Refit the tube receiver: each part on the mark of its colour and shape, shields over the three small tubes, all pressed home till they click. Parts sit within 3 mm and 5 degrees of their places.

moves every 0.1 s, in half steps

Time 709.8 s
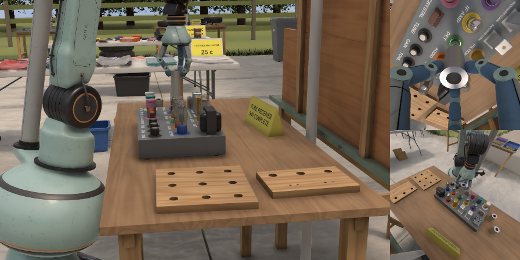C515 R485553645500600500596500528034t500474645i521512645m479512646e430470580

R499530502
R499542502
R502550501
R503554499
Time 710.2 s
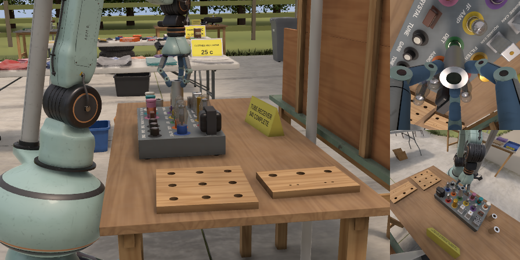C515 R485563645501600499596500528034t500474645i521512645m479512646e432471582

R500552500
R500546500
R500540500
R500526500
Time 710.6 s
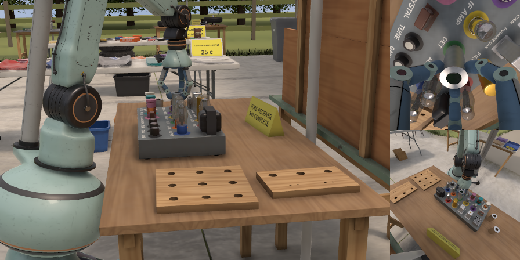C515 R485572645501600499596500528034t500474645i521512645m479512646e435472585

R500518500
R500514500
R500512500
R500508500
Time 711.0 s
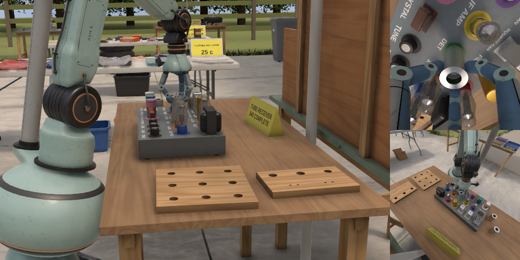C515 R485575645501600499596499528034t500473645i521512645m479512646e435472586

hold
hold
R500502500t500505498i493496497m507495497
R500500500t500500501i499500500m501500500
R500498500t500498500i502501500m498501500
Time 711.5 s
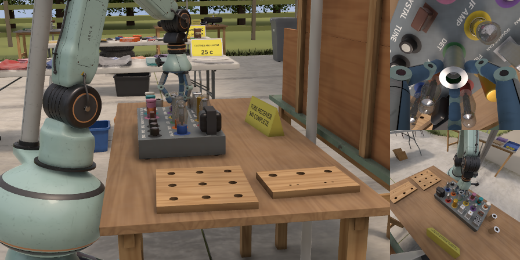C515 R485575645501600499596499528036t500472646i522512646m478512646e435472586

R500496500t500496500i504502500m497502500
R500490500t500496499i504502500m496502500
R500480500i503502500m497502500
R500472500t500499500i504502500m496503500
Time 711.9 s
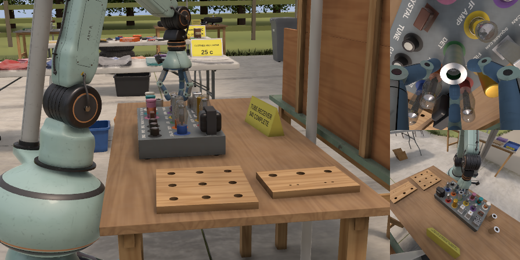C515 R485572645501600499596499528045t500468645i525514646m474514646e435472585

R500470500t500504501i496498501m505498501
R500478500t500509501i491495501m509495501
R498490499t500510501i491495501
Rt500511500i490494500m511494500
